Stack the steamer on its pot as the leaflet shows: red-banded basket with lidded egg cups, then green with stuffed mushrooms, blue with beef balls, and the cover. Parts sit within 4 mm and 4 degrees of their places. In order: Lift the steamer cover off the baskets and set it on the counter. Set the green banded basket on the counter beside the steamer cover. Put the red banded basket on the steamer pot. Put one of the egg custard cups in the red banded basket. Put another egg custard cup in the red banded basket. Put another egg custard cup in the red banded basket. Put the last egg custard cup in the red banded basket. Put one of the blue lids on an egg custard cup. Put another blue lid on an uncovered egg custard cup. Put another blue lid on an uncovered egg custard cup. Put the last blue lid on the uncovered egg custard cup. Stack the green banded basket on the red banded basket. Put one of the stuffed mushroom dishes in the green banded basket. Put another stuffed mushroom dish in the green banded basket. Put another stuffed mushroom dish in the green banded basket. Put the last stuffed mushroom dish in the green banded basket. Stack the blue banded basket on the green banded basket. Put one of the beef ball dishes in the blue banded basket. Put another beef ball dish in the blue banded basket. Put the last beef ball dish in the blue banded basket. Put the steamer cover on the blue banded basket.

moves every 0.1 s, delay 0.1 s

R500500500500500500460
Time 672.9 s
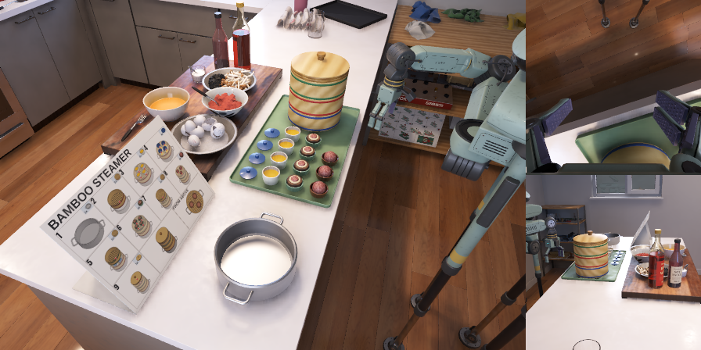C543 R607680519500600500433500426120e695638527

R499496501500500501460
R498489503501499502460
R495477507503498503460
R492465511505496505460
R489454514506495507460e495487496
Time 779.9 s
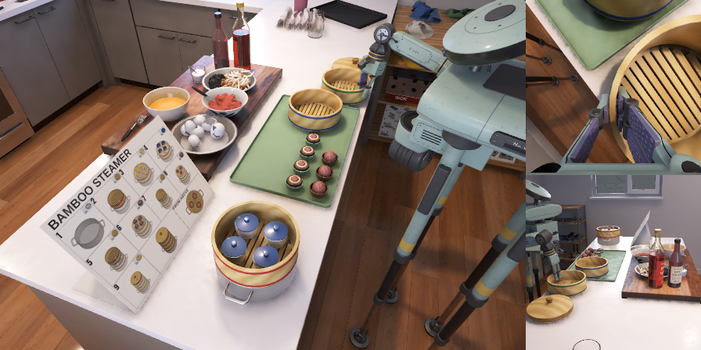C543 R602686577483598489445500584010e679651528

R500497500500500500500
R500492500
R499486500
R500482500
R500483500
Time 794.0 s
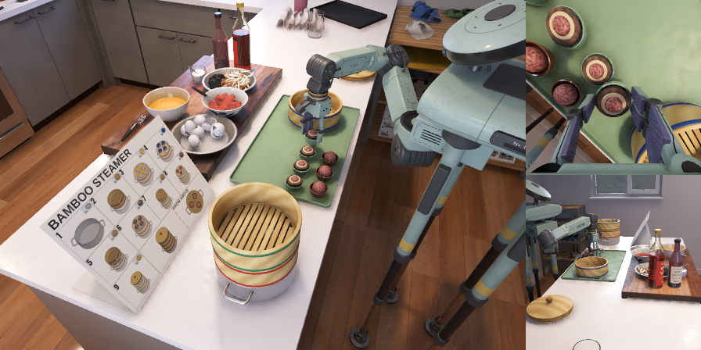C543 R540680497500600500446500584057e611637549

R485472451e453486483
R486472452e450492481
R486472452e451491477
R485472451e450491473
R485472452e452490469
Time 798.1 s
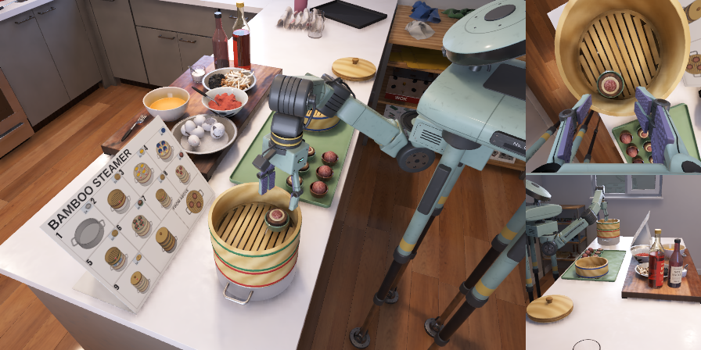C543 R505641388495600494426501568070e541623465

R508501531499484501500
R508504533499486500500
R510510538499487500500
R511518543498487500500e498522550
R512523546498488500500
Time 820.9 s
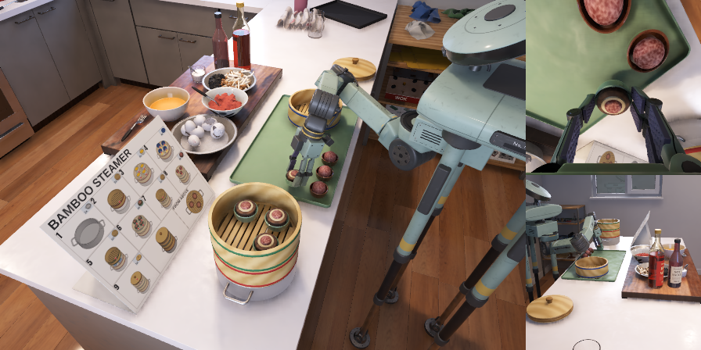C543 R521682448475596490536500407057e563651537

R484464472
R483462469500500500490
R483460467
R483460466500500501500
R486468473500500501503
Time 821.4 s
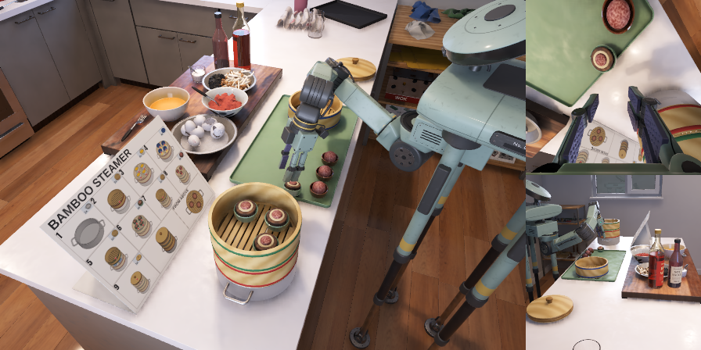C543 R512663433475596490536500407048e553638521

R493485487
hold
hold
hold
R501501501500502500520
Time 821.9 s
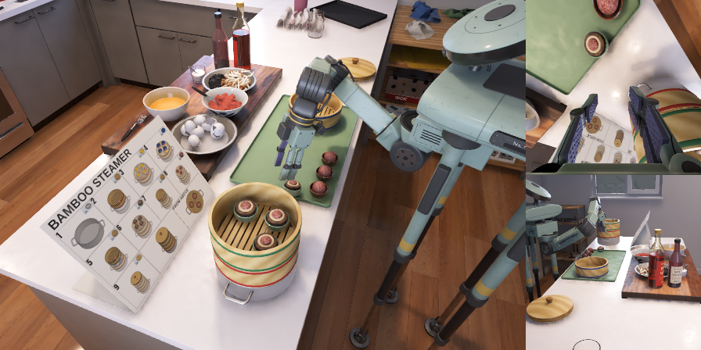C543 R509657428475596490536500407050e550632513

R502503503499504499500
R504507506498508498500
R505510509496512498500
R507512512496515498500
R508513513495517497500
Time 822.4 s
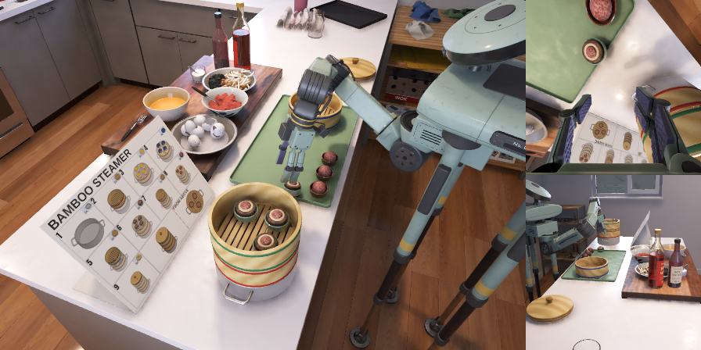C543 R511660430475596490523496403070e552633516

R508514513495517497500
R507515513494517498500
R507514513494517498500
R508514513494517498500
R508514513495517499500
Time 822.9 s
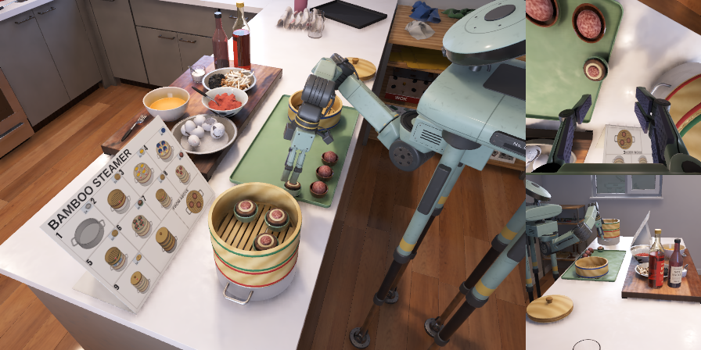C543 R515667437476596488493486401070e558636525

R507514513495517500500
R507514513494518500500
R507515513494517500500
R507514512495516500500
R506512510496514500500
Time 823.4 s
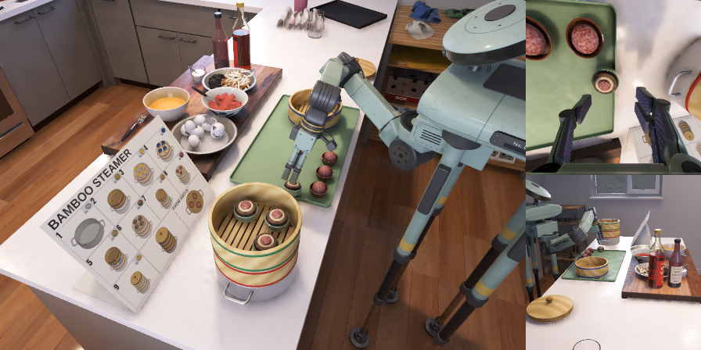C543 R519675444471595486463476410070e566639533

R504509506497509500500
R502505503498504500500
R501503502499502500500
R501503501499502500500
hold
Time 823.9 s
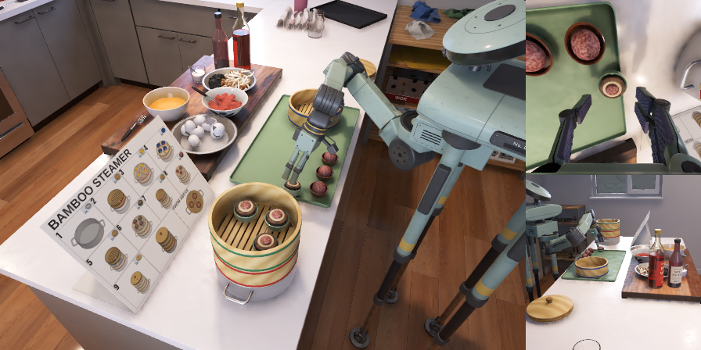C543 R521678446470594486453472416070e570640537

R500501501
hold
hold
hold
R499504499
R499510497
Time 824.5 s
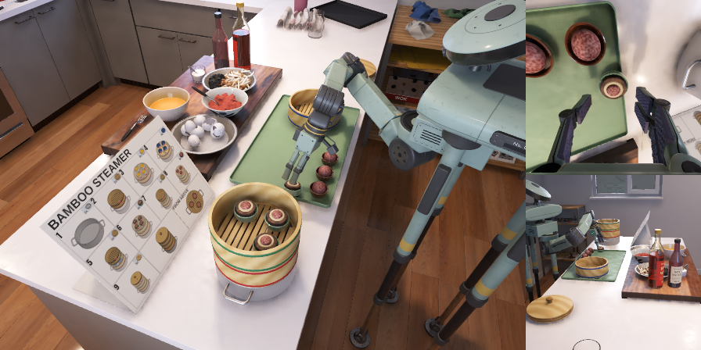C543 R521679446469594486452472417070e571641538

R499518495
R498522494500501501500
R498519495
R499513497500500500480
R500507498
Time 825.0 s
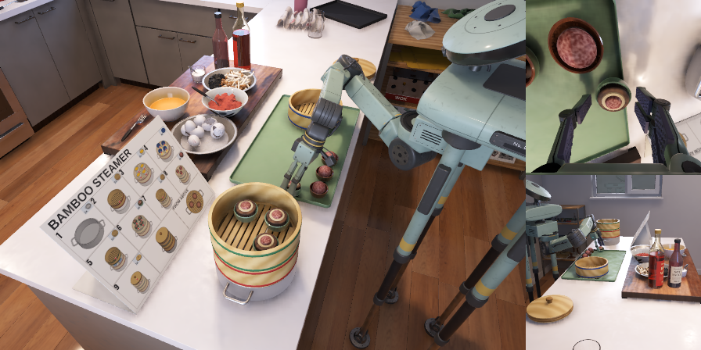C543 R520687444469594486451472417071e569642537

R500504499
hold
hold
hold
R500499500500500500492
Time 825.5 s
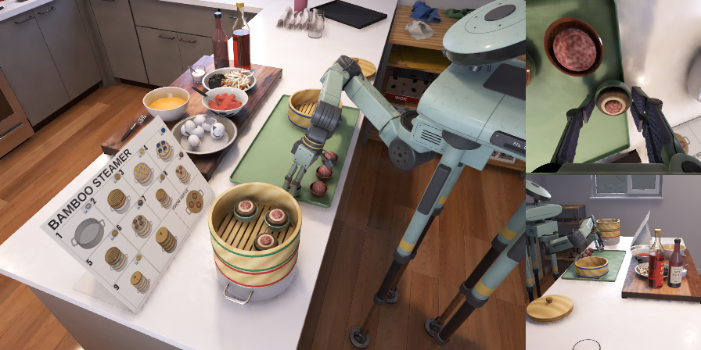C543 R520689444469594486452472417057e568643537

R500494500
R500488500
R500484500
R500485500
R499490500
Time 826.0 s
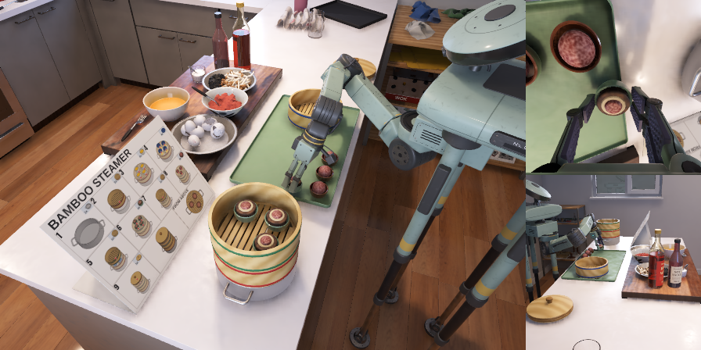C543 R520684444469594486452472417057e568642537

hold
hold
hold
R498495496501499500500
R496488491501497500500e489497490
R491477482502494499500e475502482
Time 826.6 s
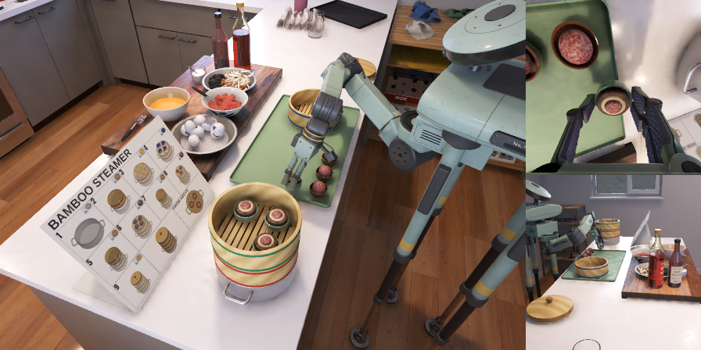C543 R519681443469594487452473416057e568640536

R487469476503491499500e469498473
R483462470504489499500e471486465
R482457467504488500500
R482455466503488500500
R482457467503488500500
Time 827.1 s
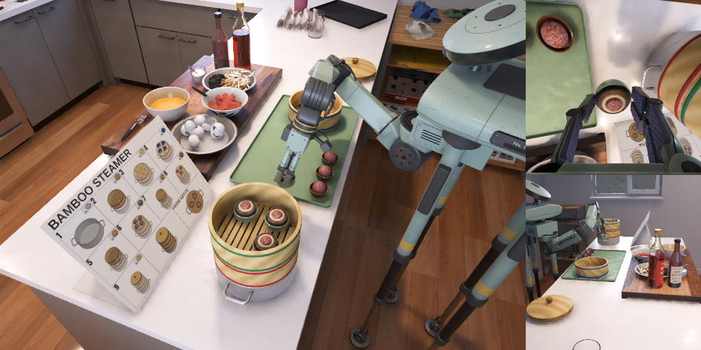C543 R512665431473595487466478409058e554635521

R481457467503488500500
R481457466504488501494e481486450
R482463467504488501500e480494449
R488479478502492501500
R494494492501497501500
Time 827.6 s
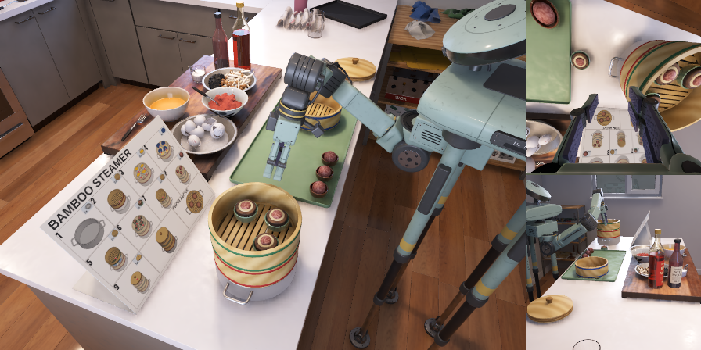C543 R502642412477597487488484402050e544627496

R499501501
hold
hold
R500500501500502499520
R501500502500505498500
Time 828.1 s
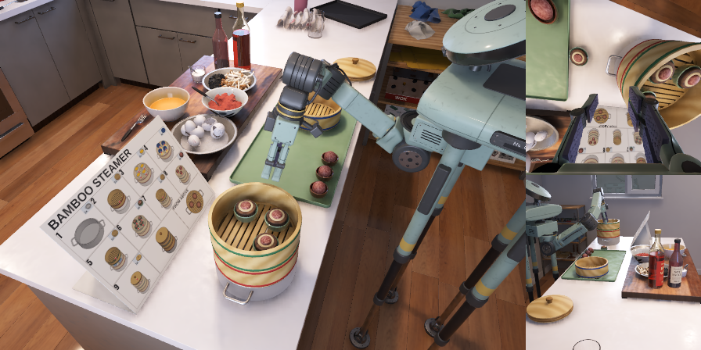C543 R501642412477596488489485402050e544626493

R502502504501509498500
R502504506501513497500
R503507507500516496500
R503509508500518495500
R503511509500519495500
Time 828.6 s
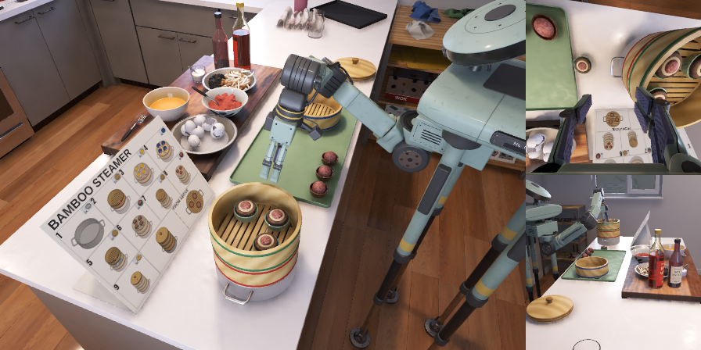C543 R503644414480598492468486406070e544625493

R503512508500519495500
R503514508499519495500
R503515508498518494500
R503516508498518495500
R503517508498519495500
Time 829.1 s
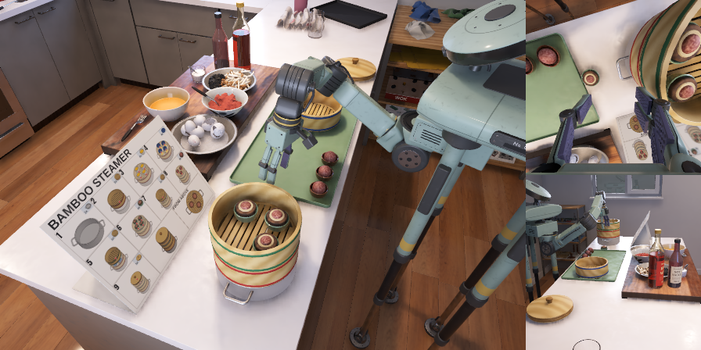C543 R504651419488599496438489423070e545625496

R503517507498518495500
R503518508498519495500
R503518508497518496500
R503519508497519496500
R503519508496518496500e498514514
